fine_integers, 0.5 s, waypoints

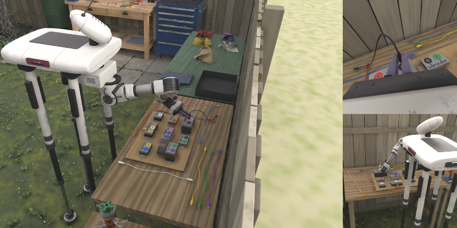R 666 237 939, 92 -24 -31, -25 -97 1, 11. Base. Camera 922 -1238 1984, -20 80 -57, 96 27 4
66649,23656,93853,24047,-3003,17387,1054,0,0,0

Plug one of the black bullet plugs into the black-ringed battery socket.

66723,23741,92724,24023,-3176,17404,0,-25,-7,1
